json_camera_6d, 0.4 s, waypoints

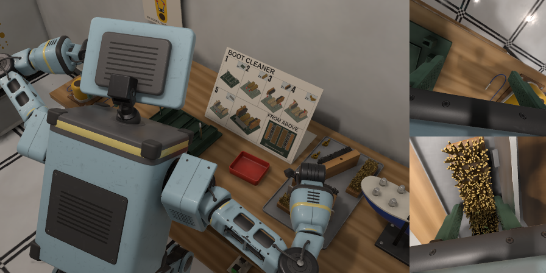R 320 253 1360, 4 68 73, 66 -57 49, 54. L -379 -140 1545, 3 69 72, -90 -29 31, 110. Base. Camera 1955, -3 -69 -72
{"right": {"position": [0.320, 0.253, 1.360], "rotation": [-0.749, -0.465, 0.472, 0.661, -0.568, 0.490], "gripper": 0.054}, "left": {"position": [-0.379, -0.140, 1.545], "rotation": [-0.425, 0.658, -0.621, -0.905, -0.290, 0.312], "gripper": 0.110}, "base": [0.000, 0.000, 0.000]}

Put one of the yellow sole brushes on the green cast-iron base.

{"right": {"position": [0.320, 0.253, 1.360], "rotation": [-0.749, -0.465, 0.471, 0.661, -0.569, 0.490], "gripper": 0.014}, "left": {"position": [-0.379, -0.140, 1.546], "rotation": [-0.425, 0.658, -0.622, -0.905, -0.290, 0.312], "gripper": 0.110}, "base": [0.000, 0.000, 0.000]}
